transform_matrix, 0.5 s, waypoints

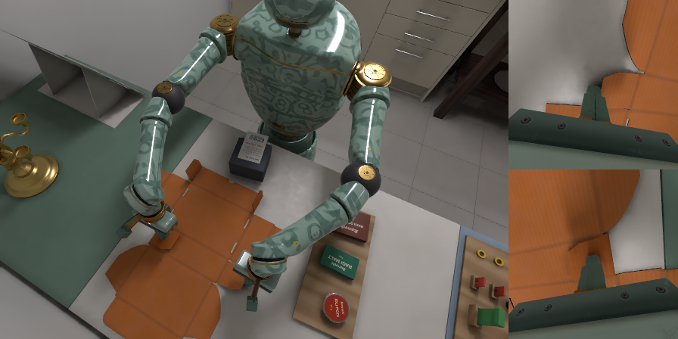R 746 -118 21, 24 7 -97, 3 -100 -7, 0. L 736 174 19, 24 -11 -97, -2 -99 11, 0. Base. Camera 792 211 803, -42 -21 -88, -47 88 1
right matrix: 0.972 0.029 0.235 0.746 0.013 -0.997 0.073 -0.118 0.237 -0.068 -0.969 0.021; gripper: 0.000
left matrix: 0.971 -0.018 0.237 0.736 0.009 -0.994 -0.110 0.174 0.238 0.109 -0.965 0.019; gripper: 0.000
base: 0.000 0.000 0.000

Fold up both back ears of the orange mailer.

right matrix: 0.973 0.032 0.230 0.746 0.016 -0.997 0.074 -0.117 0.232 -0.068 -0.970 0.017; gripper: 0.002
left matrix: 0.971 -0.071 0.230 0.737 0.011 -0.942 -0.337 0.141 0.241 0.329 -0.913 0.052; gripper: 0.005
